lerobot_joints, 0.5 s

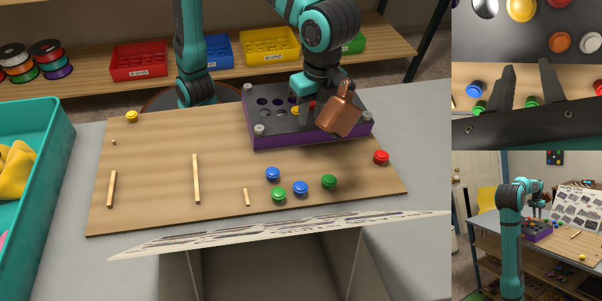R joints -7 3 100 0 77 12, 674 82 110, 0 0 -100, 9 100 0, 30. Camera 1074 -308 610, -61 25 -75, 45 89 -6
{"j1.pos": -6.9, "j2.pos": 3.1, "j3.pos": 99.9, "j4.pos": 0.4, "j5.pos": 77.1, "j6.pos": 12.2, "grip.pos": 27}

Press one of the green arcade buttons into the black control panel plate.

{"j1.pos": -3.9, "j2.pos": 13.6, "j3.pos": 89.5, "j4.pos": 0.2, "j5.pos": 77.2, "j6.pos": -13.8, "grip.pos": 27}
